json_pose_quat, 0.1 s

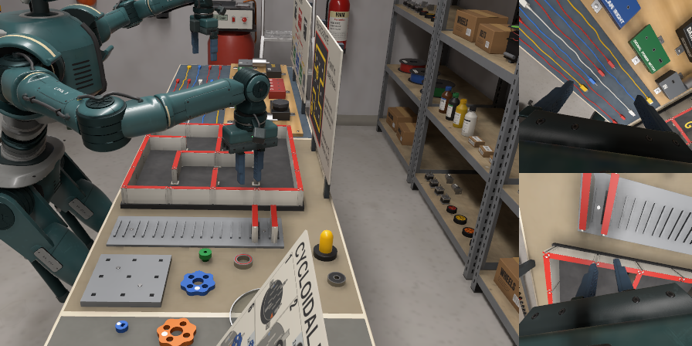R 540 -289 940, 0 1 -100, -91 -42 0, 29. L 386 438 1037, 0 0 -100, 57 -82 0, 110. Base. Camera 532 -1289 1448, 3 89 -45, 100 -2 3
{"right": {"position": [0.540, -0.289, 0.940], "rotation": [0.003, -0.842, 0.539, 0.002], "gripper": 0.029}, "left": {"position": [0.386, 0.438, 1.037], "rotation": [0.001, -0.953, -0.301, 0.001], "gripper": 0.110}, "base": [0.000, 0.000, 0.000]}

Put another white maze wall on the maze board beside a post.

{"right": {"position": [0.545, -0.318, 0.940], "rotation": [0.003, -0.799, 0.602, 0.002]}}
